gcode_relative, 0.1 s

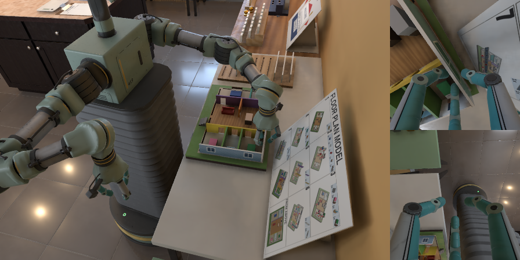R 280 -433 210, 0 0 -100, -91 42 1, 44, tips 0 -30 147, 26 15 147, -26 15 147. L 622 39 72, 1 2 -100, 99 13 2, 27, tips 0 22 146, 18 -11 146, -19 -11 146. Base. Camera 726 -774 928, -32 64 -70, 92 38 -8

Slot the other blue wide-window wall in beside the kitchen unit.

T1 G91 G1 X0.0 Y0.0 Z0.0 A0.0 B0.0 C0.0 S43.6
T2 G91 G1 X0.0 Y0.1 Z2.7 A0.0 B0.0 C0.0 S28.2
